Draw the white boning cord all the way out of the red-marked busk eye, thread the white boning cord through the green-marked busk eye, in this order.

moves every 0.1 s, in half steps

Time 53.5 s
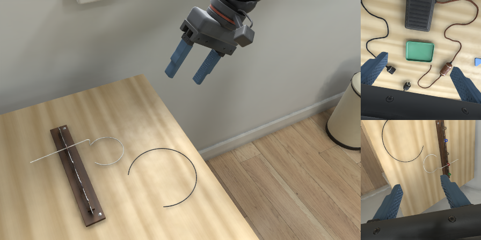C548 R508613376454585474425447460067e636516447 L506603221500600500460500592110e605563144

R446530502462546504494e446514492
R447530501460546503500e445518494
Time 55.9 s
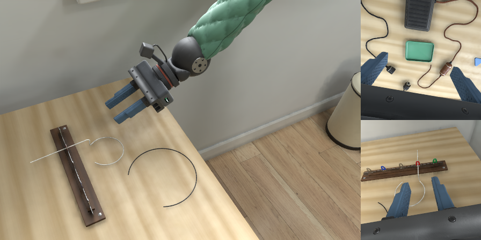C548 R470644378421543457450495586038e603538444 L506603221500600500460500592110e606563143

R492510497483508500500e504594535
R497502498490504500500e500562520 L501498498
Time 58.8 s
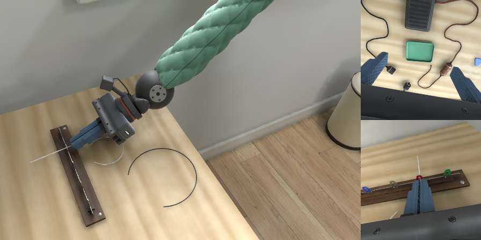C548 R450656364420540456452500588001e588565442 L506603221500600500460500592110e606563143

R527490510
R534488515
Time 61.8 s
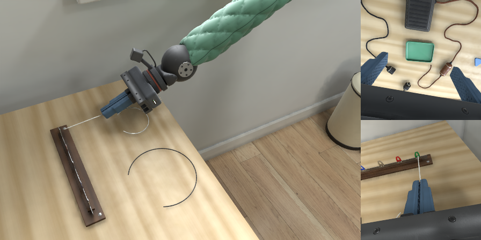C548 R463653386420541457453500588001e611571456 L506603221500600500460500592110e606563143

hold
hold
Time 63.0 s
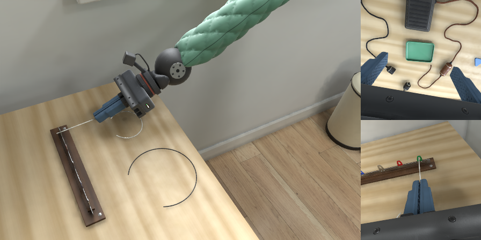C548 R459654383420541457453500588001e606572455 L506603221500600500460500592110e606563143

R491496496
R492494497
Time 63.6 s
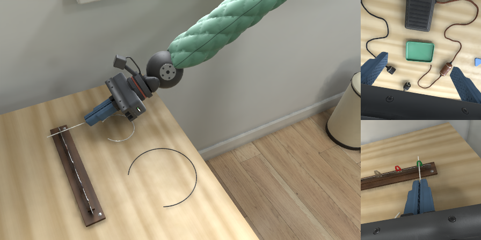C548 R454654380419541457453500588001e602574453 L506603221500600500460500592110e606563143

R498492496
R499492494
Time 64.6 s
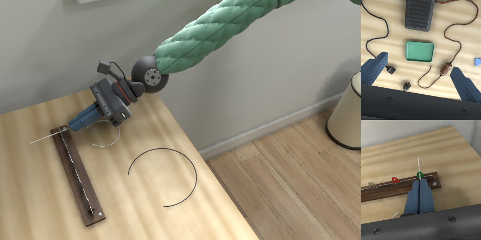C548 R446655376420540456452500588001e596579449 L506603221500600500460500592110e606563143

R489492482
R494490488
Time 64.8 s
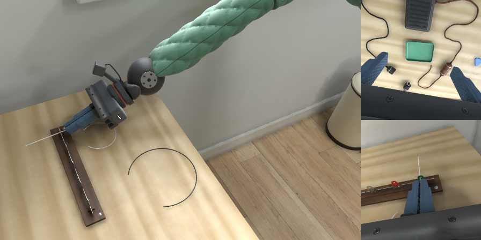C548 R443655375420540456452500588001e593579448 L506603221500600500460500592110e606563143

R503490492
hold
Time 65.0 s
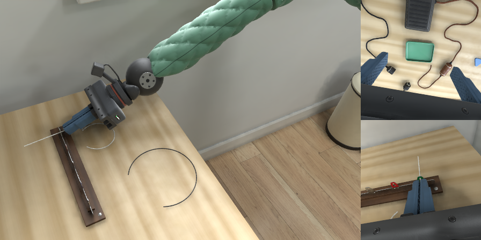C548 R443656375420540456452500588001e593579447 L506603221500600500460500592110e606563143

hold
hold
hold
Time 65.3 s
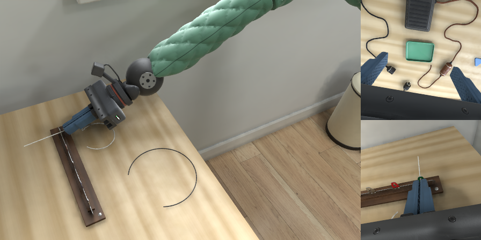C548 R443655374420540456452500588001e593579447 L506603221500600500460500592110e606563143

hold
R510488497
hold
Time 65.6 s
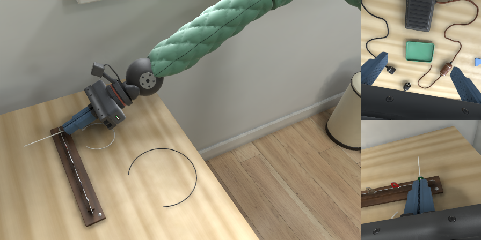C548 R443656374420540456452500588001e593579447 L506603221500600500460500592110e606563143

R509488494
hold
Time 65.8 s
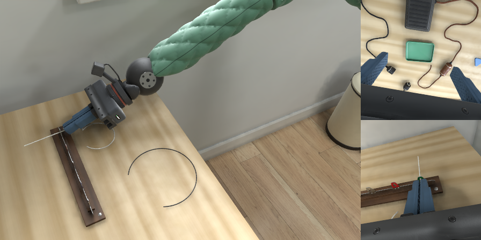C548 R443655375420540456452500588001e593579447 L506603221500600500460500592110e606563143

hold
hold
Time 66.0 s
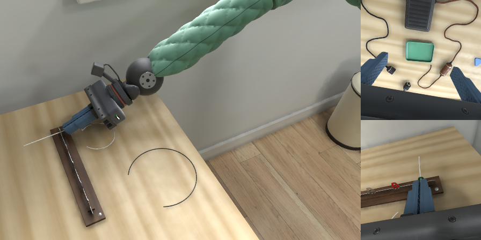C548 R443655374420540456452500588001e593579447 L506603221500600500460500592110e606563143

R510488497501500498539
hold
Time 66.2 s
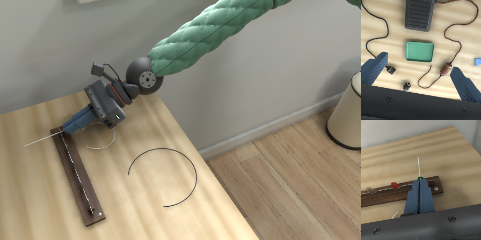C548 R443655375420541456451500587011e593579447 L506603221500600500460500592110e606563143

hold
hold
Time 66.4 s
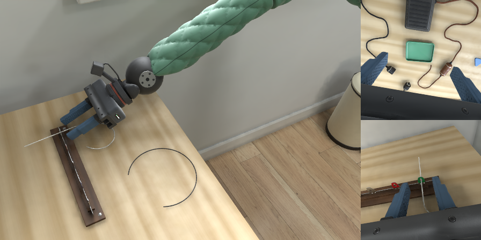C548 R443655375420541456451500587040e593579447 L506603221500600500460500592110e606563143

R509490494
hold
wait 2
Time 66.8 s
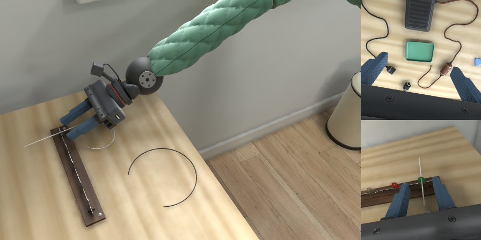C548 R443655374420541456451500587040e593578447 L506603221500600500460500592110e606563143

R511488498
R522486504
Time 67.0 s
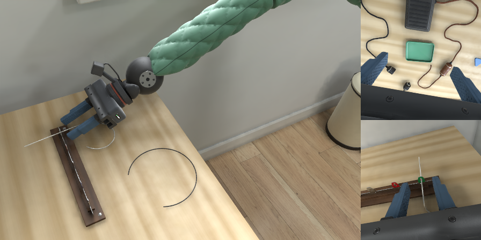C548 R443655375420541456451500587040e593578447 L506603221500600500460500592110e606563143

R531482508
R530476507
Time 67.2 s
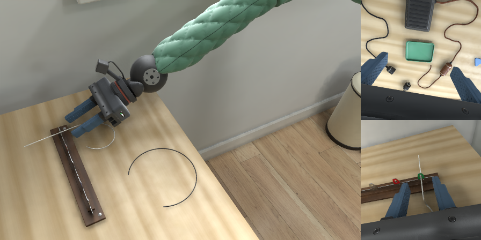C548 R446654376420541456452500587040e595578449 L506603221500600500460500592110e606563143

R525472506
R524472505
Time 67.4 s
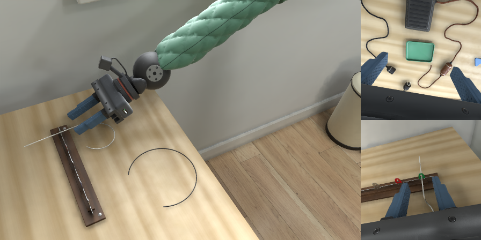C548 R448652377420541456452500588040e597576450 L506603221500600500460500592110e606563143

R524474505502502501500
R524474508
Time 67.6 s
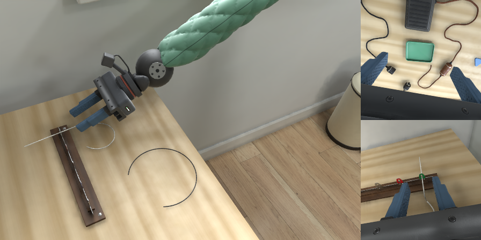C548 R449650378419540457452500588040e597573450 L506603221500600500460500592110e606563143

R522474507
R522478507
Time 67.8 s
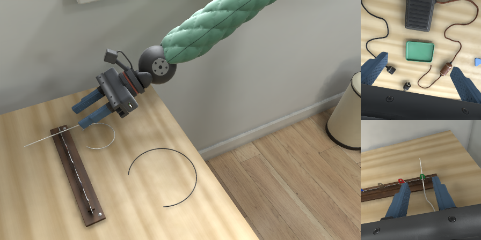C548 R451648378419540457452500588040e599570450 L506603221500600500460500592110e606563143

R521476508
R523470509
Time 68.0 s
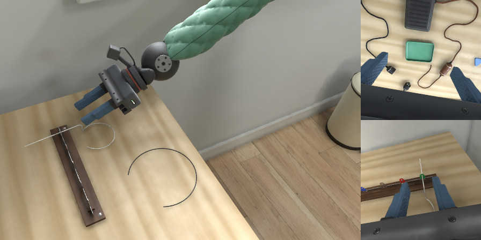C548 R452646379419540457453499588040e601568451 L506603221500600500460500592110e606563143

R522468507
R520468507
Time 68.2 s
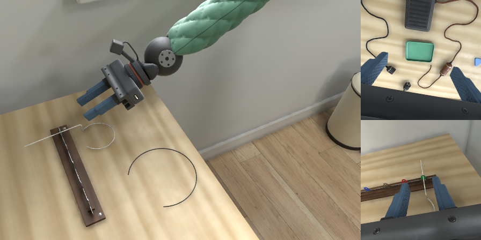C548 R454643380419540457453499588040e602566452 L506603221500600500460500592110e606563143

R518470509
R518470509
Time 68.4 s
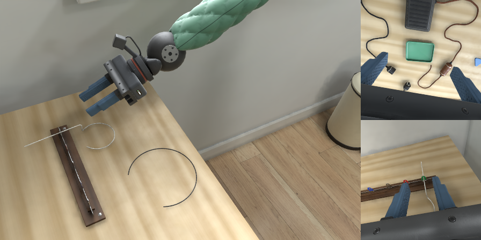C548 R455640381419540457453500588040e604563452 L506603221500600500460500592110e606563143

R520468507
R523462509
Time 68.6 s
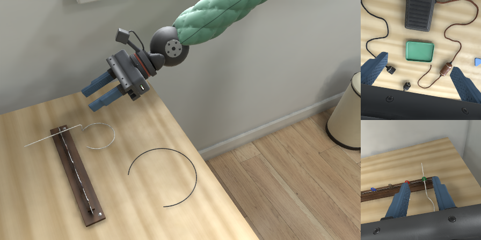C548 R457638382419540457453499588040e606561453 L506603221500600500460500592110e606563143

R528452513
R529446514
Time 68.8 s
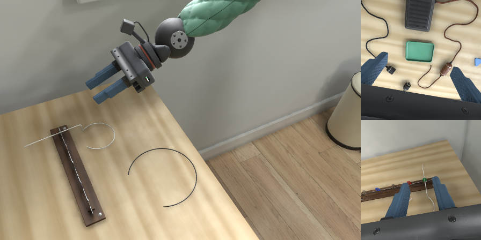C548 R460632384419540457453499588040e610557454 L506603221500600500460500592110e606563143

R526454512
R521466508
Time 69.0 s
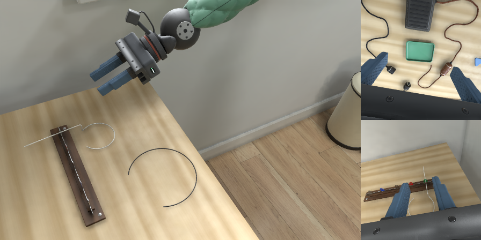C548 R462628384419540457452499588040e613554455 L506603221500600500460500592110e606563143

R511480506
R504490501
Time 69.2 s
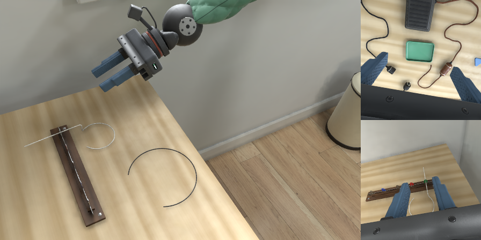C548 R463626385419540457452499588040e615553455 L506603221500600500460500592110e606563143

hold
R504496501 L504496498
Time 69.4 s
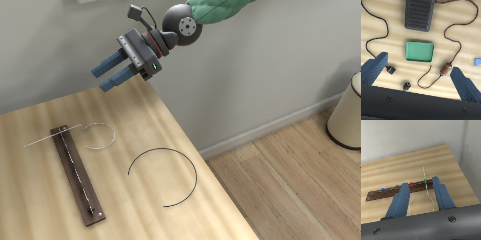C548 R463626385420541457452500588040e615553455 L506603221500600500460500592110e605563143

hold
hold
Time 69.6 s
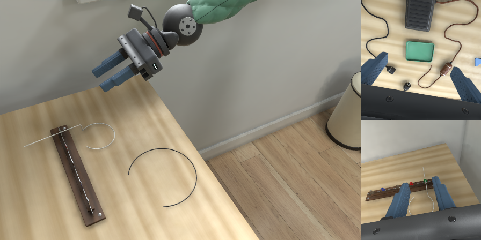C548 R463626385419541457452500588040e615553455 L506603221500600500460500592110e606563143

hold
L503498500
hold
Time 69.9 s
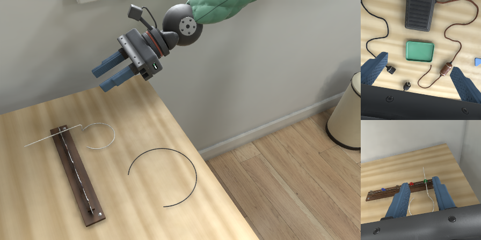C548 R463626385420541457452500588040e615553455 L506603221500600500460500592110e606563143

hold
hold
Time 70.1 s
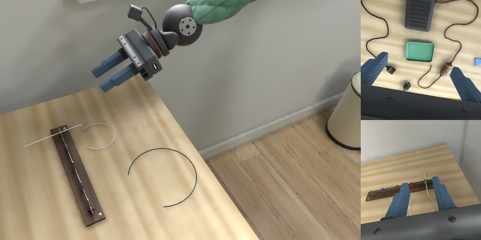C548 R463626385420541457452500588040e615553455 L506603221500600500460500592110e606563143

hold
hold
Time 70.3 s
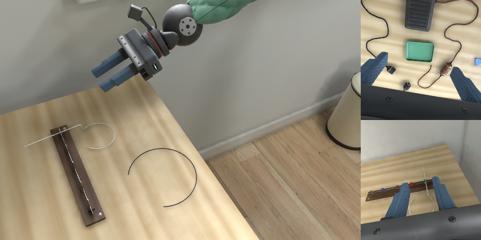C548 R463626385420541457452500588040e615553455 L506603221500600500460500592110e606563143

hold
hold
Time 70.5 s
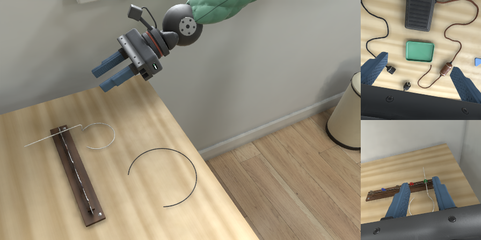C548 R463626385420541457452499588040e615553455 L506603221500600500460500592110e606563143

done
